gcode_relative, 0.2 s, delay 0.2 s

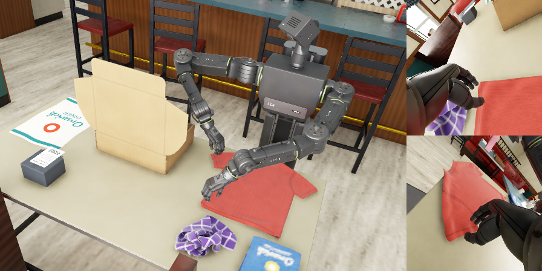R 342 -230 57, 0 0 -100, 25 97 0, 28, tips 12 19 104, 17 60 105, 3 60 105, -10 60 102, -24 62 91. L 614 -132 55, -1 1 -100, -55 84 1, 27, tips 13 -19 104, 18 -59 105, 3 -59 105, -10 -60 103, -23 -61 92. Base. Camera 1571 153 1031, -77 -28 -58, -40 91 9

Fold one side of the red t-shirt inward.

T1 G91 G1 X-1.3 Y-0.5 Z-6.0
T2 G91 G1 X-0.1 Y-0.8 Z-5.6
